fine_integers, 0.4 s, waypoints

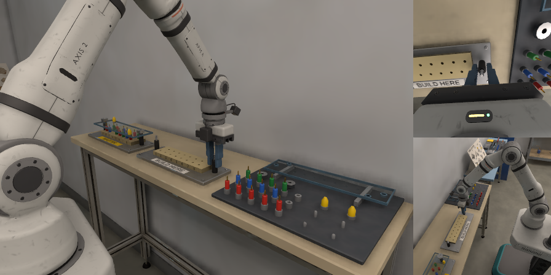R 557 121 46, 1 0 -100, 15 -99 0, 21. Base. Camera 48 -515 373, 58 76 -29, 80 -61 -1
55658,12078,4628,-31326,-2303,-124,2100,0,0,0

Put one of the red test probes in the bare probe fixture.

55683,12048,5295,-31335,-2301,-99,3190,12,0,0
